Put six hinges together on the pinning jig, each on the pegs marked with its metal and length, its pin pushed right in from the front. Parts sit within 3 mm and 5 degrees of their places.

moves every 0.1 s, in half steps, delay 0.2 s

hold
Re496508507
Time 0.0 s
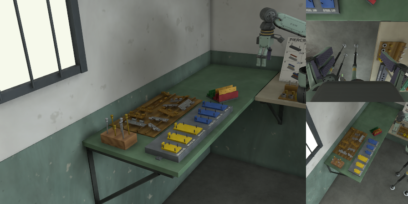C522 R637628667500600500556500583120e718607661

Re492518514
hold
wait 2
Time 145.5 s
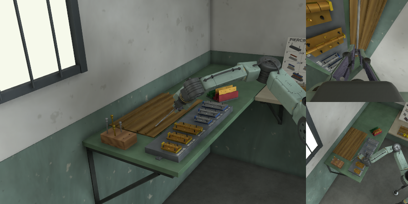C522 R520654603476564573437432538011e618614592

R627526545461536529500e641550506
R623526544462538527500e635558496
R623526544462540527500e628562486
R621524542462540525500e618566477
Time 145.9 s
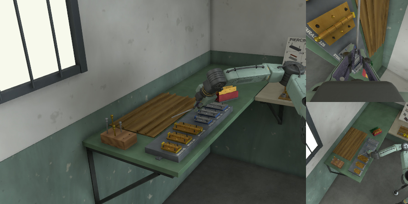C522 R549660613476577559469437571011e654626596

R625524545461540521500e614560468
R623526544462540519500
R623526544462544517500
R621526542463544515500
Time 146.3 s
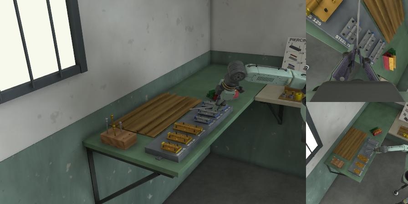C522 R570664620476586545497453588011e672635592

R623524544462546513500e564536459
R621526544462546511500e556526459
R615526542467544508500e544520466
R595538533472536505500e532524473
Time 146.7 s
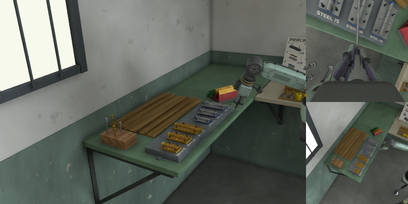C522 R598670630477594526533482593011e691647581

R566544523481524501500e519526482
R534536513490514499500e511516488
R514526504
R502512501
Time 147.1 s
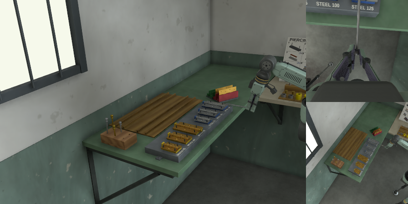C522 R614676636478596515553499585011e696651577

hold
hold
R498500499
hold
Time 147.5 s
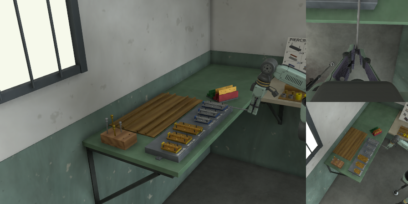C522 R616680636479597514555500583011e697653576

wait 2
R495498503500498500500
R490498506500496500500
R488498507502496501500
R488500507
R485500509
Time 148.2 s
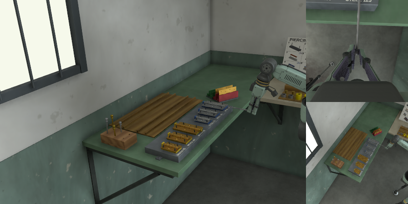C522 R615680637479597514554500584011e696652577

R485500511
R490500508
R495500505
R495500503499500502500
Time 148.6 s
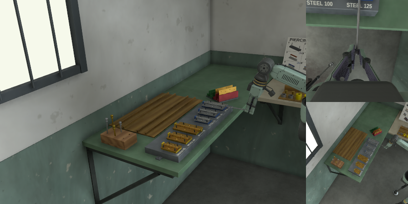C522 R613680638478597514553500585011e693652579

hold
hold
R488500507
R476500514
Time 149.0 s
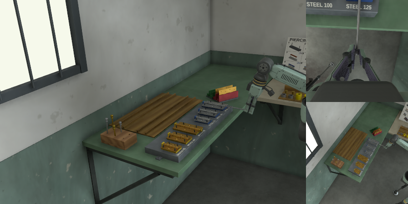C522 R612680639478597513553500585011e693652579

R462500525
R450500532e459486531
R445502537e457484530
R443502537
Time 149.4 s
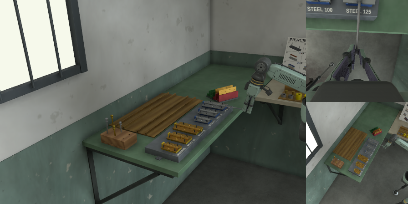C522 R608680642478597513553501585011e688651583

R443500537
R445500535
R453500531
R465500522
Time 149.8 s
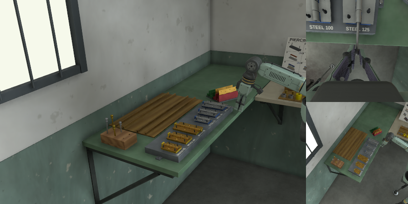C522 R600680647479597513553501585011e681649588

R478500513
hold
hold
hold
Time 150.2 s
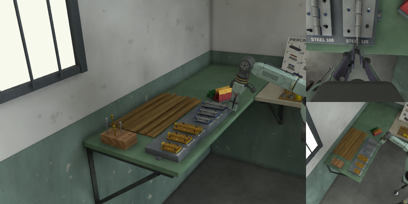C522 R594680651479597513553500585011e675648591

R491498504501500502510
R491498504501500502509
hold
R499500502502500501500
R509502496
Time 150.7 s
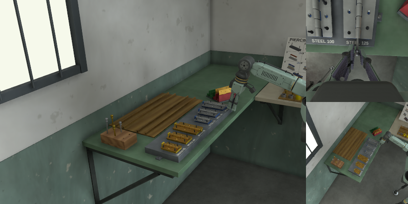C522 R593680652478597513553501585017e674648591

R520504489
R523504481
R518500480e524502488
R508500477e517496492
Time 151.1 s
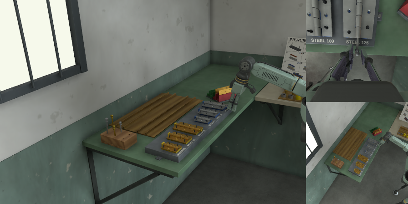C522 R594680651478597514553500585020e676649590

R495500478
R490500483
R487500493
R487500503
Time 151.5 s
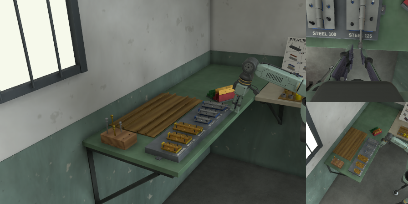C522 R596680647478596514553500585020e680649588

R485500511
R478500515
R473500518
R471500517
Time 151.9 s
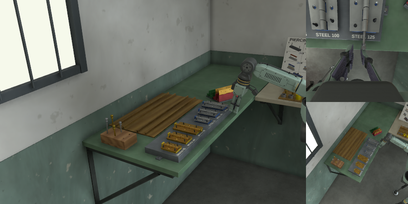C522 R594680646479597513554500584020e677649590

R471500517
R471500517
R473500518
R475500516
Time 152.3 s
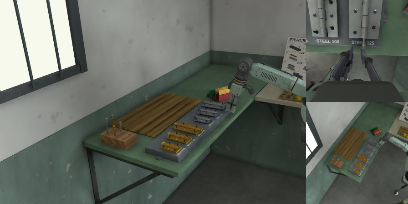C522 R591680649479597513554500584020e674649591

R482500512
R483500510
hold
hold
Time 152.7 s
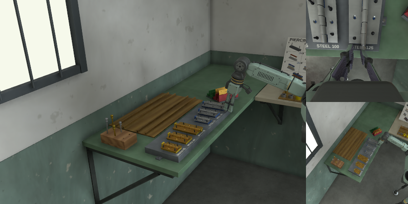C522 R589680650480597513554500584020e671648593

R492500500e507496498
R499498496
R503490495
R502476494503496503508
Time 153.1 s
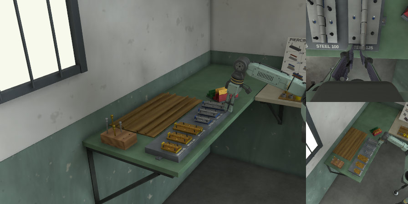C522 R589680650479597513554500584020e672647592

R488458484508488502500
R466448472514478502500
R433460458525464500500
R404480448534454496500e472486511
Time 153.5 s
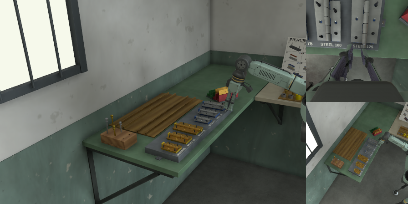C522 R587674648477596516549498587028e673645592

R387492442539448494500e465488514
R383494441541446494500e452484516
R387496444539448492500e446484517
R387496444542448488500e438480517
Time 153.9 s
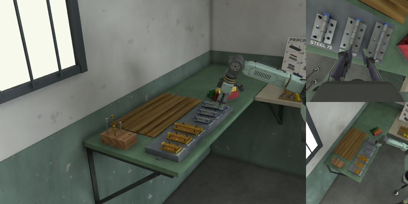C522 R570670639473592528523478595028e668643594

R381494440545448485500e428470516
R385496441543452484500e416466513
R385496443544454482500e407462509
R381496442547454479500e396460504
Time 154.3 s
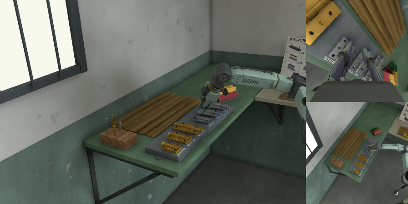C522 R544669626467583545482447583028e651636598

R385496443547458477500e391460496
R383494441548458475500e383458488
R387496444546462473500e380458477
R385496443547462471500e376462468
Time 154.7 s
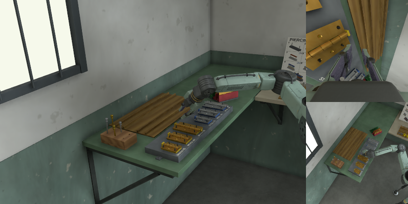C522 R523668615463573558453432556028e634630598

R387496444549466469500e375468457
R387496444550468468500e373472446
R383496443550470466500e369478433
R382496444551472464500
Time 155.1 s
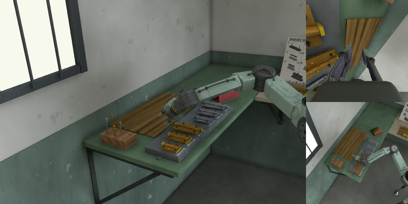C522 R496668602459557571427433512028e602621589

R381496442551474462500
R382496444551478462500
R384498445549480461500
R391498451547484461500e404528394
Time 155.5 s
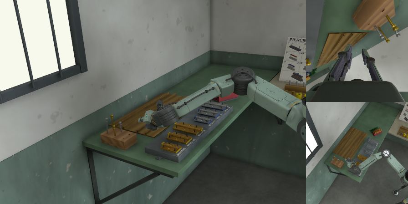C522 R475667592458543580414453480028e582620577

R408500466540488467500e420530403
R430502484529492477500
R458504502516496488500
R483504510
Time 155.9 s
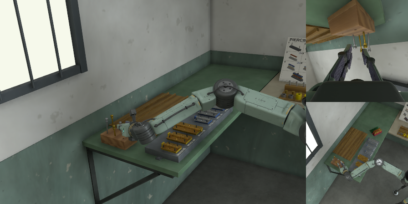C522 R453666582458528586409487460028e562625556

R497502510
R500502506
hold
hold
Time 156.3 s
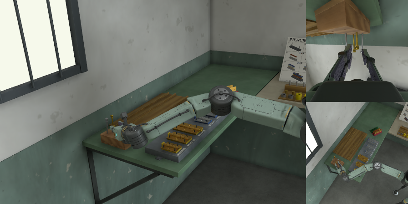C522 R447667582458524587410495457028e558629551

hold
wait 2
R496504509501498496500
R491506518500498492500
R487508526500498492500
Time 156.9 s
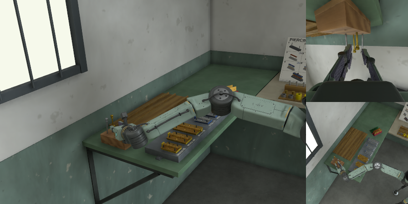C522 R447667583457524587410495457028e558629551

R485508525
R489506520501498498500
R492504514
R496502507
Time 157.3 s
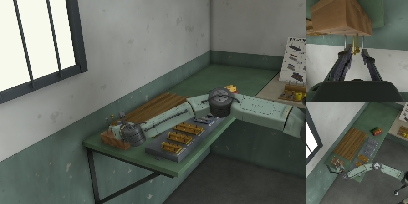C522 R445668587458526587410499456028e557631551

R499502504
hold
R499500502500500500479
hold
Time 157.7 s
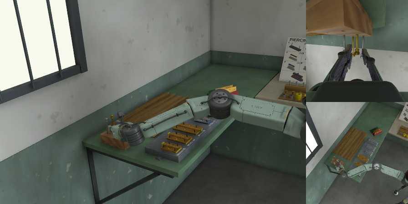C522 R444669589457526587410500456028e557632551

R500500500
hold
hold
hold
